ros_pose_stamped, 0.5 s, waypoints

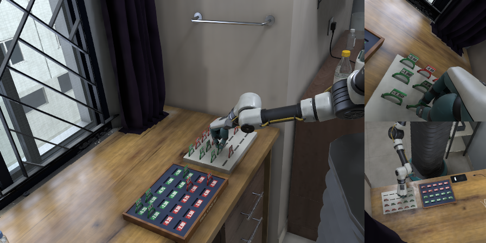R 404 -567 805, 6 -3 -100, 87 -49 7, 0, tips 15 39 125, 17 54 126, 7 44 74, -10 40 66, -22 39 59. Base. Camera 315 503 1531, 18 -85 -50, -98 -15 -9
pose: {position: {x: 0.4040, y: -0.5673, z: 0.8047}, orientation: {x: 0.863, y: 0.503, z: 0.018, w: 0.028}}
gripper: {position: 0.0000}
thumb: {thumb_x: 0.0149, thumb_y: 0.0393, thumb_z: 0.1250}
index: {index_x: 0.0165, index_y: 0.0537, index_z: 0.1262}
middle: {middle_x: 0.0067, middle_y: 0.0436, middle_z: 0.0739}
ring: {ring_x: -0.0100, ring_y: 0.0402, ring_z: 0.0657}
little: {little_x: -0.0217, little_y: 0.0388, little_z: 0.0594}
base: {forward: 0.0000, left: 0.0000, turn_left: 0.000}

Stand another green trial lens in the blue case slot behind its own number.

pose: {position: {x: 0.4093, y: -0.5613, z: 0.8516}, orientation: {x: 0.861, y: 0.507, z: 0.018, w: 0.027}}
thumb: {thumb_x: 0.0150, thumb_y: 0.0480, thumb_z: 0.1229}
index: {index_x: 0.0174, index_y: 0.0456, index_z: 0.1234}
middle: {middle_x: 0.0067, middle_y: 0.0436, middle_z: 0.0686}
ring: {ring_x: -0.0100, ring_y: 0.0402, ring_z: 0.0615}
little: {little_x: -0.0206, little_y: 0.0400, little_z: 0.0560}
